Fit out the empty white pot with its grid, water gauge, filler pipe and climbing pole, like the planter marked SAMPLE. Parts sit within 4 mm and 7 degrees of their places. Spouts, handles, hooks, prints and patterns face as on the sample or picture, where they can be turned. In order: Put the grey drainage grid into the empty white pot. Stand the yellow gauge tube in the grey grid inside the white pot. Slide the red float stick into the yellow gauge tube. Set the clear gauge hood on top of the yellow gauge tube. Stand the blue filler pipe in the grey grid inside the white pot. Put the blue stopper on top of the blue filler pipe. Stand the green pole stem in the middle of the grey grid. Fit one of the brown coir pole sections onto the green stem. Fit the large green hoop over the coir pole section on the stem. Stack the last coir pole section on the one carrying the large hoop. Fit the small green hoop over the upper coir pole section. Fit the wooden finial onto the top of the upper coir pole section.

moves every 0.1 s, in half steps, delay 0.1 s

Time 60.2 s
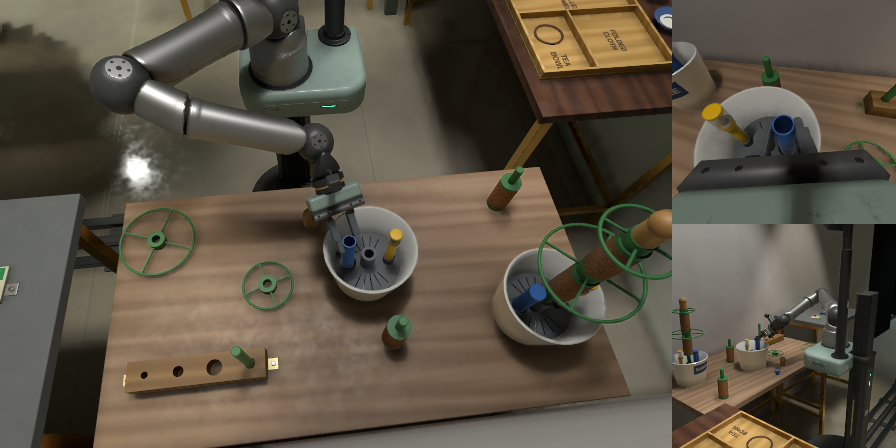C563 R509705339533560427409501459029e405640388

R500532500
R500520500
R500508500
hold
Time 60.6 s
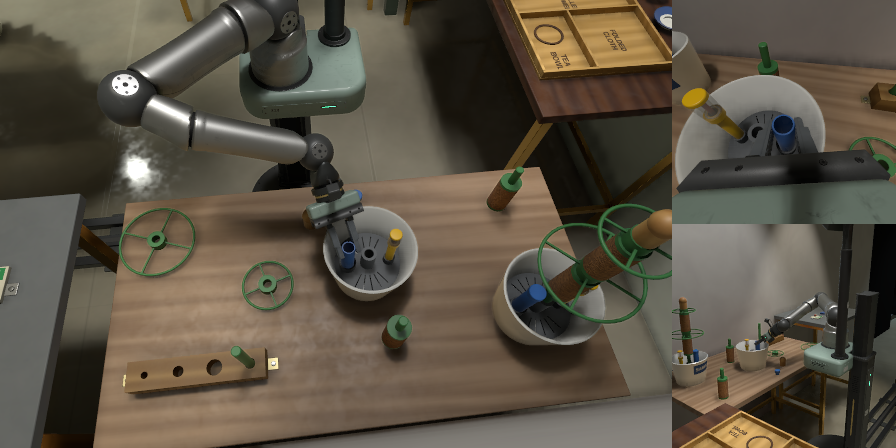C563 R509712339533560427409501459029e405646387

R500500500
hold
R500500500500500500515
hold
hold
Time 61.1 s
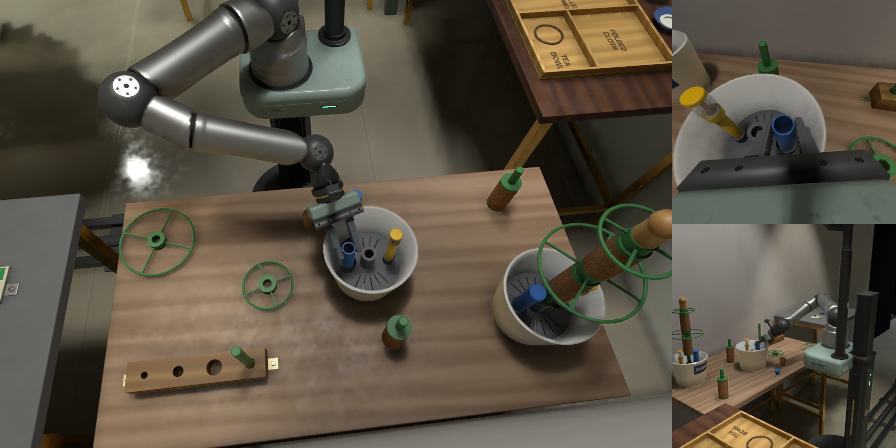C563 R509712339533560427409501459043e405646387

hold
R500498502
R496490508
R494478514500498502500
